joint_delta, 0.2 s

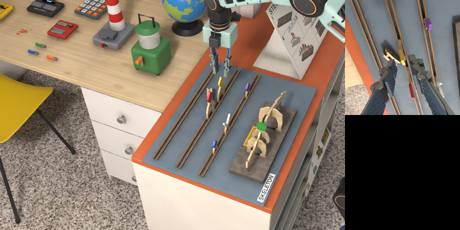R joints 0 51 -20 74 18 59 69, 626 -117 150, 0 0 -100, -100 1 0, 26. Torso joints 366. Base. Camera 106 1025 1277, 37 -58 -73, -88 -46 -9

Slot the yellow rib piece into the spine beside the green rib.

R501507502500502492498500 B500500500
